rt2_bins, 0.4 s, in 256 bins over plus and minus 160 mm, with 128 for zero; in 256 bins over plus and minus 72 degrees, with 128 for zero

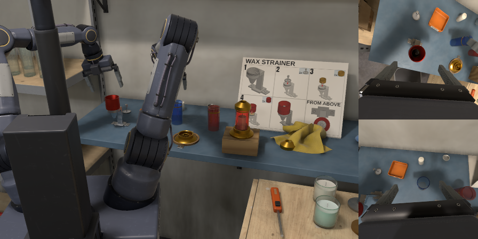R 553 -272 179, 56 -9 -82, -14 -99 1, 110. L 499 -17 208, 18 -20 -96, -12 -98 18, 110. Base. Camera -870 -295 681, 91 -1 -42, -2 -100 -3

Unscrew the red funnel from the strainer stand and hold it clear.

0 128 131 128 130 129 128 0 146 122 118 146 139 100 0 128 128 128
